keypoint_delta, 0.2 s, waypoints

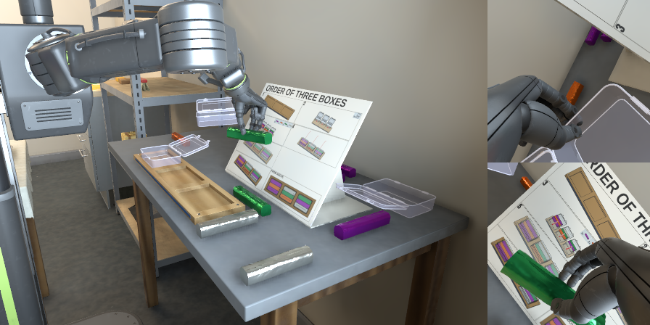R 12 218 923, 0 100 1, 71 0 70, 22, tips 12 21 104, 20 55 105, 5 56 105, -9 35 48, -18 34 44. L -12 235 1223, -10 99 8, -99 -9 -8, 0, tips 12 -34 104, 20 -43 104, 5 -43 105, -9 -36 47, -18 -35 43. Base. Camera 391, 0 32 95, 100 1 0

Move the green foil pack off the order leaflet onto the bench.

R500500500511500511490500490t501514496i499492498m500493497r500500500l500500500 L431487461496498505495500496t502471484i497511495m498514492r500500500l501501501 B500500500
